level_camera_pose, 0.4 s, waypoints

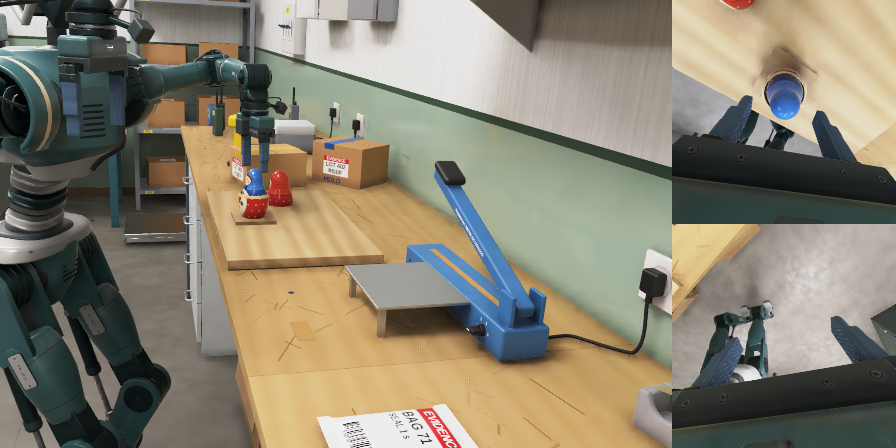R -339 151 967, 0 100 0, -17 0 -99, 110. L -180 331 1587, 1 100 0, 57 -1 -82, 75. Base. Camera 1373, 2 28 96, 100 -5 0
R415538492500600500483500401110 L455583647501600500557499418075 B500500500

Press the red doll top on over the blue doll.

L466587683500600500557500418075
